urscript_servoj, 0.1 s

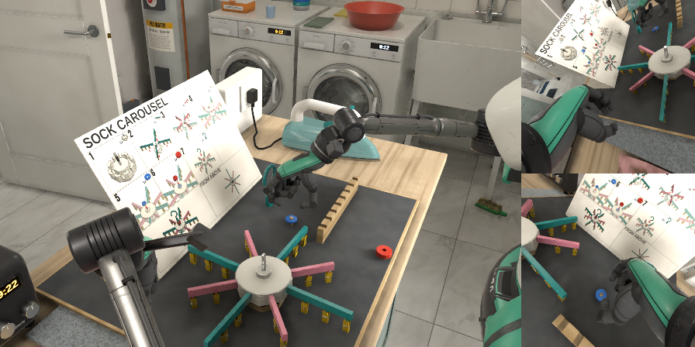R joints 58 68 -50 112 72 -58 28, 527 -226 46, -5 21 -98, 97 25 0, 23, tips 17 20 106, 17 73 108, 6 44 74, -10 40 66, -21 39 59. L joints 72 46 -43 90 82 -81 -18, 579 188 132, 0 0 -100, -61 79 0, 24, tips 15 -27 124, 23 -67 125, 6 -66 126, -10 -40 66, -22 -39 60. Torso joints 223. Base. Camera 201 556 648, 39 -76 -52, -89 -46 0
servoj([1.0143, 1.1918, -0.8736, 1.9519, 1.2583, -1.0119, 0.4954]) # right
rq_move(193) # right
set_thumb([0.017, 0.020, 0.106]) # right
set_index([0.017, 0.073, 0.108]) # right
set_middle([0.006, 0.044, 0.074]) # right
set_ring([-0.010, 0.040, 0.066]) # right
set_little([-0.021, 0.039, 0.059]) # right
servoj([1.2554, 0.7999, -0.7504, 1.5763, 1.4314, -1.4056, -0.3225]) # left
rq_move(190) # left
set_thumb([0.015, -0.027, 0.124]) # left
set_index([0.023, -0.067, 0.125]) # left
set_middle([0.006, -0.066, 0.126]) # left
set_ring([-0.010, -0.040, 0.066]) # left
set_little([-0.022, -0.039, 0.060]) # left
set_torso([0.223])
set_base([0.000, 0.000, 0.0000])

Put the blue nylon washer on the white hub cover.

servoj([0.9937, 1.1912, -0.8826, 1.9596, 1.2356, -0.9901, 0.5075]) # right
set_index([0.016, 0.073, 0.108]) # right
set_ring([-0.010, 0.041, 0.065]) # right
rq_move(191) # left
set_thumb([0.015, -0.028, 0.124]) # left
set_middle([0.006, -0.067, 0.126]) # left
set_little([-0.022, -0.039, 0.059]) # left
set_base([0.000, 0.000, 0.0001])
